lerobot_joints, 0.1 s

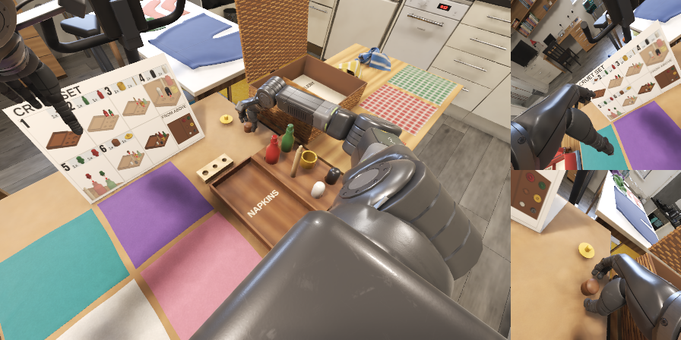R joints 29 59 -28 76 52 -50 19, 526 -519 32, 0 0 -100, 98 -22 0, 50, tips 15 14 124, 24 80 126, 6 79 125, -10 40 66, -22 39 59. L joints 87 1 -57 83 41 -108 61, 533 -53 344, -1 0 -100, -100 0 1, 96, tips 15 12 123, 21 -106 124, 4 -106 125, -13 -107 122, -28 -104 102. Torso joints 290. Base. Head -46 52. Camera 66 -58 612, 40 -44 -80, -72 -70 3
{"right_j1.pos": 29.4, "right_j2.pos": 59.3, "right_j3.pos": -28.3, "right_j4.pos": 76.2, "right_j5.pos": 51.8, "right_j6.pos": -50.0, "right_j7.pos": 19.1, "right_grip.pos": 52, "right_thumb_x.pos": 15.0, "right_thumb_y.pos": 14.2, "right_thumb_z.pos": 124.5, "right_index_x.pos": 23.8, "right_index_y.pos": 79.5, "right_index_z.pos": 125.6, "right_middle_x.pos": 6.4, "right_middle_y.pos": 78.8, "right_middle_z.pos": 125.2, "right_ring_x.pos": -9.9, "right_ring_y.pos": 39.6, "right_ring_z.pos": 66.2, "right_little_x.pos": -21.7, "right_little_y.pos": 38.9, "right_little_z.pos": 59.4, "left_j1.pos": 86.7, "left_j2.pos": 1.4, "left_j3.pos": -57.4, "left_j4.pos": 83.2, "left_j5.pos": 41.3, "left_j6.pos": -107.6, "left_j7.pos": 60.8, "left_grip.pos": 100, "left_thumb_x.pos": 15.1, "left_thumb_y.pos": 12.0, "left_thumb_z.pos": 123.1, "left_index_x.pos": 21.1, "left_index_y.pos": -105.7, "left_index_z.pos": 124.2, "left_middle_x.pos": 4.0, "left_middle_y.pos": -106.2, "left_middle_z.pos": 125.3, "left_ring_x.pos": -12.5, "left_ring_y.pos": -106.9, "left_ring_z.pos": 121.6, "left_little_x.pos": -28.1, "left_little_y.pos": -104.4, "left_little_z.pos": 102.2, "t1.pos": 289.7, "forward.pos": 0.0, "left.pos": 0.0, "turn_left.pos": 0.0, "pan.pos": -45.9, "tilt.pos": 51.5}

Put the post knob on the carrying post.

{"right_j1.pos": 28.9, "right_j2.pos": 58.3, "right_j3.pos": -28.5, "right_j4.pos": 74.8, "right_j5.pos": 51.2, "right_j6.pos": -48.6, "right_j7.pos": 18.7, "right_grip.pos": 52, "right_thumb_x.pos": 15.2, "right_thumb_y.pos": 14.6, "right_thumb_z.pos": 124.2, "right_index_x.pos": 23.8, "right_index_y.pos": 79.7, "right_index_z.pos": 125.8, "right_middle_x.pos": 6.3, "right_middle_y.pos": 79.8, "right_middle_z.pos": 125.6, "right_ring_x.pos": -9.9, "right_ring_y.pos": 40.6, "right_ring_z.pos": 66.2, "right_little_x.pos": -21.5, "right_little_y.pos": 38.9, "right_little_z.pos": 59.5, "left_j1.pos": 86.7, "left_j2.pos": 1.4, "left_j3.pos": -57.4, "left_j4.pos": 83.2, "left_j5.pos": 41.3, "left_j6.pos": -107.6, "left_j7.pos": 60.8, "left_grip.pos": 100, "left_thumb_x.pos": 15.1, "left_thumb_y.pos": 12.0, "left_thumb_z.pos": 123.1, "left_index_x.pos": 21.1, "left_index_y.pos": -105.7, "left_index_z.pos": 124.2, "left_middle_x.pos": 4.0, "left_middle_y.pos": -106.2, "left_middle_z.pos": 125.3, "left_ring_x.pos": -12.5, "left_ring_y.pos": -106.9, "left_ring_z.pos": 121.6, "left_little_x.pos": -28.1, "left_little_y.pos": -104.4, "left_little_z.pos": 102.2, "t1.pos": 289.8, "forward.pos": -0.1, "left.pos": 0.0, "turn_left.pos": 0.0, "pan.pos": -45.9, "tilt.pos": 51.5}
